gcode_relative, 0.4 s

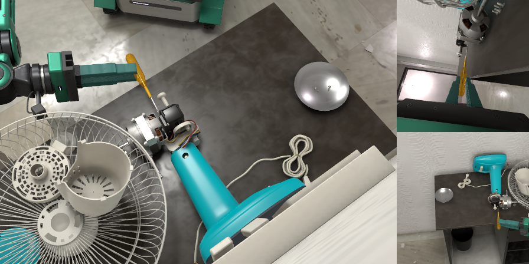R 976 142 32, -35 92 -17, 11 -14 -98, 17. Camera 1404 371 901, -34 -6 -94, -17 98 0

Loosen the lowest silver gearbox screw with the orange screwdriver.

G91 G1 X0.7 Y0.2 Z-0.1 A0.0 B0.0 C0.0 S8.3
